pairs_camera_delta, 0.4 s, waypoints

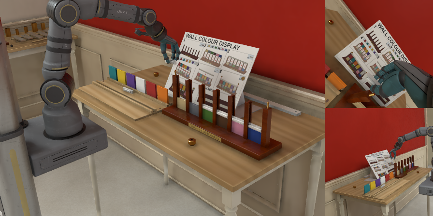R 33 -191 1559, 10 93 35, 79 -29 54, 11, tips 13 27 104, 19 51 105, 3 52 105. Base. Camera 1461, -5 -91 -41

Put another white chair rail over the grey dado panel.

position x=+81 y=+46 z=-88 rotation rx=-1.1 ry=+1.0 rz=-0.8 grip=-11 thumb thumb_x=+3 thumb_y=+22 thumb_z=-10 index index_x=-2 index_y=-14 index_z=-6 middle middle_x=+0 middle_y=-9 middle_z=-4 | base forward=+0 left=+0 turn_left=+0.0
